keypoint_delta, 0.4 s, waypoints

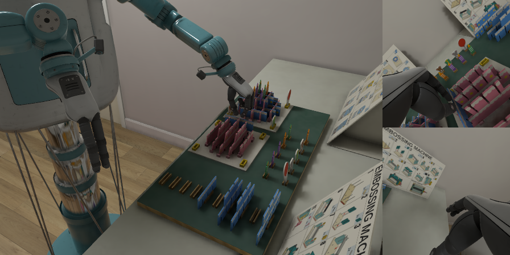R -194 381 504, 0 100 0, 48 0 -88, 96, tips 15 -12 123, 21 106 124, 4 106 125. L 144 599 954, 0 100 0, -86 0 51, 0, tips 15 -35 124, 16 -58 125, 6 -44 74. Base. Camera 710, -1 56 83, 100 3 0

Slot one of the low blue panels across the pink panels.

R500500500 L502509498505500498497500503t500499501i501500501m500500500
